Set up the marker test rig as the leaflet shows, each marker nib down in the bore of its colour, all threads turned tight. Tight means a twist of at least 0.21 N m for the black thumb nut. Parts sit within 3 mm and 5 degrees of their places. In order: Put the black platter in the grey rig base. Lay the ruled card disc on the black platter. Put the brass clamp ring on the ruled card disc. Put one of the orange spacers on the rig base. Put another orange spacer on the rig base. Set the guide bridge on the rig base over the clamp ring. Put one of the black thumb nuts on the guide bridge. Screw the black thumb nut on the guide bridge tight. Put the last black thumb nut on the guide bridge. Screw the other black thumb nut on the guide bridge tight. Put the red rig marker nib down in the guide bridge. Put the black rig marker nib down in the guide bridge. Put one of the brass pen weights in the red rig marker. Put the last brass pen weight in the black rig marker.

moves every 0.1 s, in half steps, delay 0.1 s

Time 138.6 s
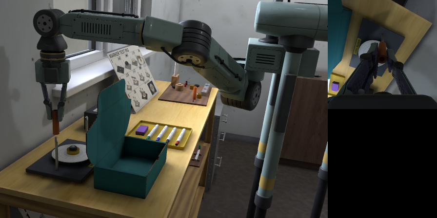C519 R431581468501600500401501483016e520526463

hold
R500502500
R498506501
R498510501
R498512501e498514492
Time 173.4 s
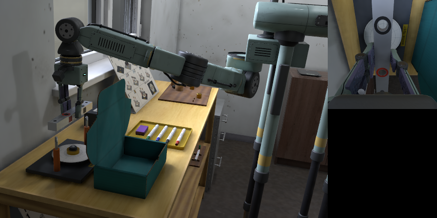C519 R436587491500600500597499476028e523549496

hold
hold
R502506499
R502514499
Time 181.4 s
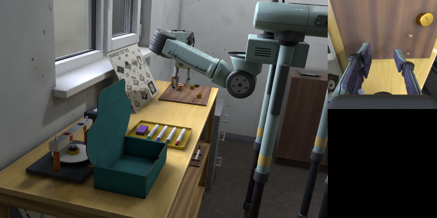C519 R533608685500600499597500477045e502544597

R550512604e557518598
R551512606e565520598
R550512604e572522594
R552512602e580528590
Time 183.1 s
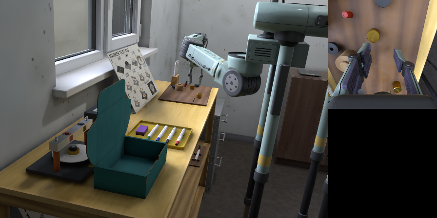C519 R554612728500600500597500476045e536554639

B499473500
B499466500
B499464500
B499466501
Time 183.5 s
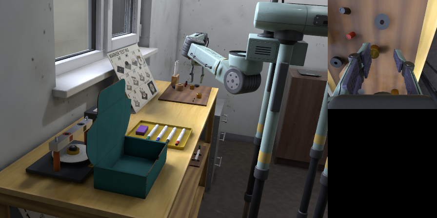C519 R557613739500600500597500476045e539554649

B500470501
B500477500
B500487500
hold
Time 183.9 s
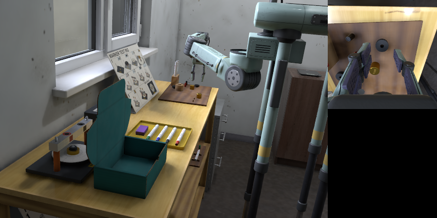C519 R560613751500600500597500476045e542554661

hold
hold
hold
hold
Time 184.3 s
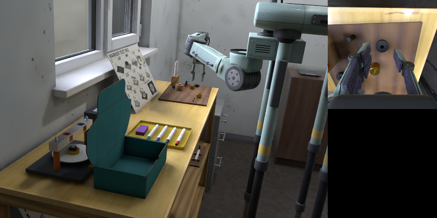C519 R560613750500600500597500477045e542554662

R500514500
R499528502
R499542502
R501542502
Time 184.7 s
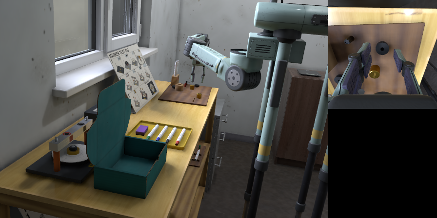C519 R560616751500600500597500477045e542556662

R500534500
R500520500
hold
R500502500
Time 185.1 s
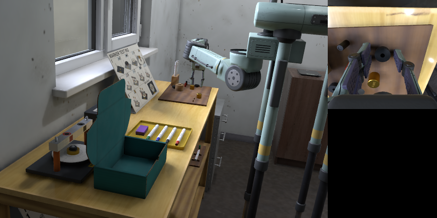C519 R560622751500600500597500477045e541560662

hold
R500500500500500500472
hold
hold
hold
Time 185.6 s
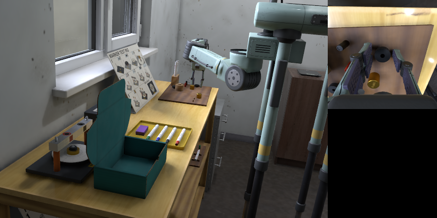C519 R560622751500600500597500477037e541560662

hold
hold
hold
hold
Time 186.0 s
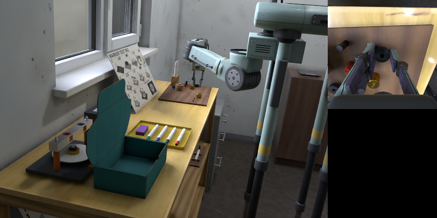C519 R560622751500600500597500477028e541560662

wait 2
R500488500
R498476494500498500500
R490466478500490500500e479470483
R477464457500482500500
R467460437500474500500
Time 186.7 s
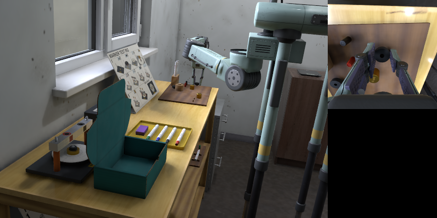C519 R559619749500600500598500479028e539557661

R461460422499470498500
R456462413498466499500e429462425
R452464405498462499500e433456417
R452466404498460499500e440458413
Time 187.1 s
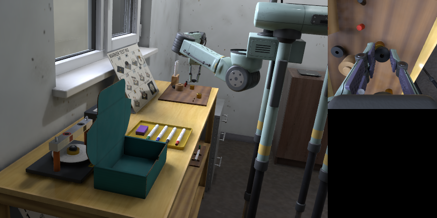C519 R552611734500600501600500500028e525549647

R449468400498460499500e442466406
R449474400498460499500e443492408
R446480399498460499500e446500405
R446486399498460499500e453496401
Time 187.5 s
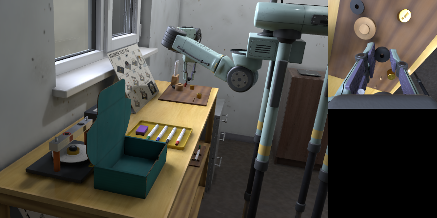C519 R542604714500600501596500527028e513543628

R444492397498460501500e462486396
R444498397498462501500e464502396
R444500399498462499500e467520397
R444500397498460499500
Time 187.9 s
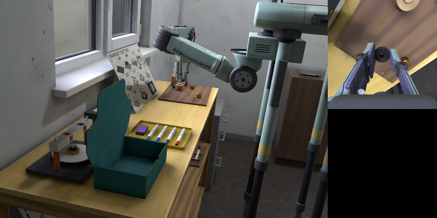C519 R531602693499600501585500552028e504542607

R444496399498460499500
R447494401498462501500
R446492399498462501500e506490388
R449490400500462500500e514486390
